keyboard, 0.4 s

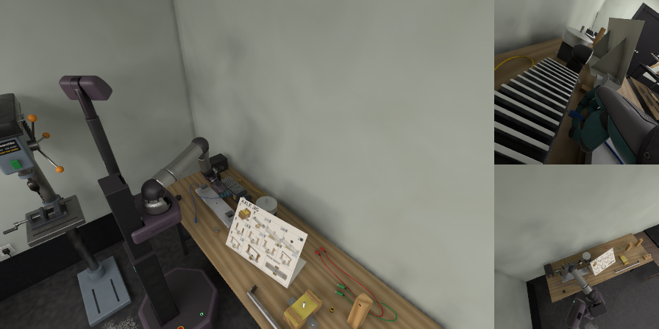R -181 1200 1331, 25 97 -3, 60 -18 -78, 0, tips 18 36 106, 18 57 108, 6 45 62, -10 43 56, -22 42 51. Base. Camera 1229, -2 57 82, 100 3 0

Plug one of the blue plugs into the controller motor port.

> d3 w1 x1
